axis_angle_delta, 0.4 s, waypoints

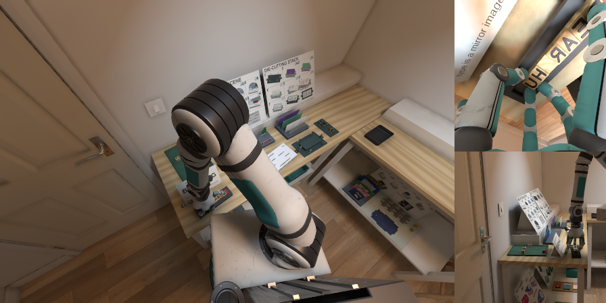R 280 249 856, 0 -1 -100, -98 -20 0, 21, tips 0 -19 147, 102 -33 138, 11 16 147, -10 13 146, -105 -34 136. Base. Camera 12 180 1703, 56 -8 -82, -13 -99 0

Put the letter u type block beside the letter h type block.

position: 0.0 0.0 -0.1; rotation: 0.81 0.57 -0.14 0.3; gripper: 2.2; thumb: 0.0 -0.1 0.0; index: -0.1 0.0 0.1; middle: 0.0 0.1 0.0; ring: -0.1 0.1 0.1; little: -0.1 -0.1 -0.1
base: 0.0 0.0 0.0
